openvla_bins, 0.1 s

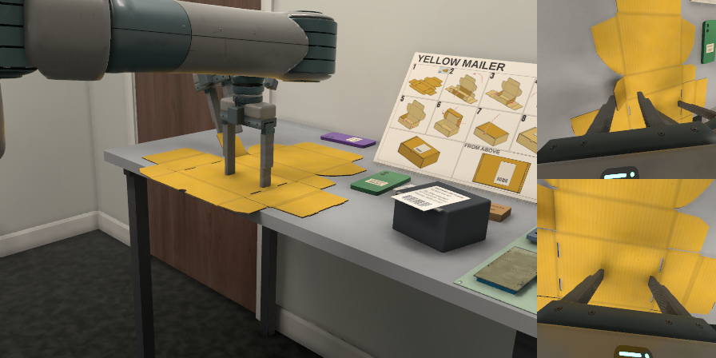R -47 -8 1266, -2 95 31, 71 23 -67, 103. L -98 -122 1438, 24 97 5, 67 -13 -73, 50. Base. Camera 403, 2 -95 -31

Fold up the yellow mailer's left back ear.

128 128 128 128 128 128 207 135 130 121 128 128 128 100 128 128 128
